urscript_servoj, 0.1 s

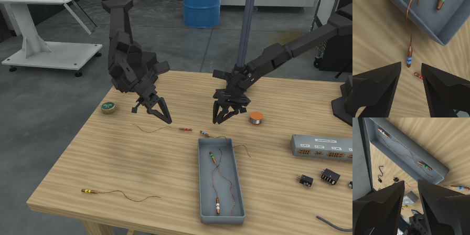R joints 25 17 96 55 51 -144, 464 -143 149, 11 75 -66, -62 -47 -63, 15. L joints 61 26 88 0 34 -68, 333 -24 71, 25 -45 -86, 72 -51 48, 23. Camera 1011 88 629, -73 -28 -62, -32 95 -4
servoj([0.4304, 0.2892, 1.6760, 0.9526, 0.8850, -2.5150]) # right
rq_move(198) # right
servoj([1.0656, 0.4601, 1.5406, -0.0011, 0.6008, -1.1821]) # left
rq_move(168) # left

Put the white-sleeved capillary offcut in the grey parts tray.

servoj([1.0656, 0.4750, 1.5325, 0.0063, 0.5934, -1.2020]) # left
